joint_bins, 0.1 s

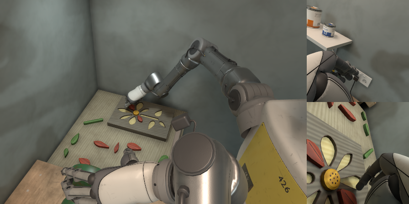R joints 4 84 -68 75 61 21 -5, 393 -765 48, 20 -33 -92, 88 47 2, 34, tips 13 15 134, 17 83 136, 7 47 74, -11 44 66. L joints 95 53 -49 129 -120 88 -40, 512 -24 629, 34 -72 -60, -91 -42 0, 104, tips 9 10 133, 25 -112 135, 6 -113 135, -11 -113 131. Torso joints 887. Camera 475 233 1039, -15 -71 -69, -99 13 9

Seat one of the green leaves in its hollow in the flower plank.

126 134 131 134 130 127 127 85 128 129 128 128 128 128 128 128 129 128 128 129 128 128 128 128 128 128 128 255 128 128 128 128 128 128 128 128 128 128 128 128 128
